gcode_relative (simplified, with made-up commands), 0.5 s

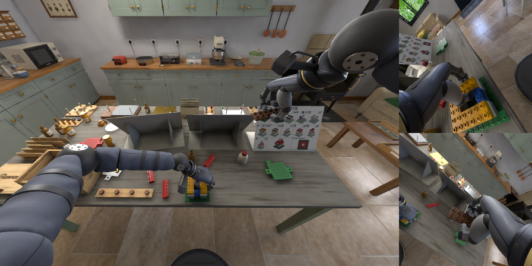R 456 -205 480, 0 0 -100, 99 14 0, 16, tips 17 25 107, 18 67 108, 6 45 62, -10 43 56, -22 42 51. L 432 -22 65, 1 0 -100, -1 100 0, 25, tips 15 -25 124, 23 -65 124, 7 -65 124, -10 -43 56, -22 -41 51. Base. Head 0 43. Camera 131 1 712, 73 0 -68, 0 -100 0

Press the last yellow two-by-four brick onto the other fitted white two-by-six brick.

T1 G91 G1 X0.0 Y0.0 Z0.0 A0.0 B0.0 C0.0 S0.9
T2 G91 G1 X-0.1 Y0.1 Z13.0 A0.0 B0.0 C0.0 S10.4
